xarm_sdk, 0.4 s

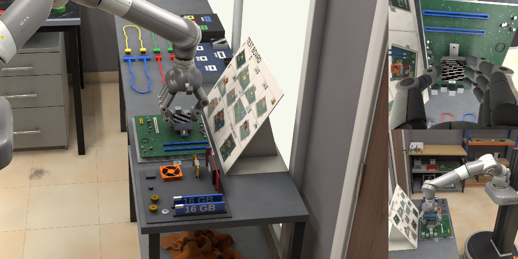R 675 200 72, -1 0 -100, -100 8 1, 52, tips 0 -38 175, 30 37 178, 0 37 178, -30 37 178. Camera 272 -1519 1106, 21 83 -52, 97 -23 3
arm.set_servo_cartesian([675.3, 200.3, 71.6, 179.3, -0.3, -94.7])
arm.set_gripper_position(293)
arm.move_thumb(0.0, -38.5, 175.4)
arm.move_index(30.3, 37.2, 177.9)
arm.move_middle(0.0, 37.3, 177.6)
arm.move_ring(-30.3, 37.1, 177.6)

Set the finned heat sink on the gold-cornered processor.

arm.set_servo_cartesian([675.7, 201.0, 70.2, 179.3, -0.3, -94.6])
arm.move_thumb(0.0, -39.6, 175.5)
arm.move_index(30.3, 38.3, 177.9)
arm.move_middle(0.0, 38.4, 177.6)
arm.move_ring(-30.3, 38.2, 177.6)
